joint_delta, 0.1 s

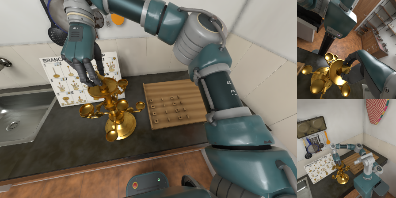R joints 110 7 -82 71 145 -108 -86, 410 98 341, -1 -1 -100, -97 23 1, 26, tips 15 25 124, 24 66 125, 6 66 125, -10 43 56, -22 41 51. Torso joints 722. Base. Head -10 50. Camera 130 -15 543, 63 -11 -77, -18 -98 0

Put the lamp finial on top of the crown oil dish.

R496500500501496502499485t502519495i499491498m500490496r500499500l500500500 B500500500
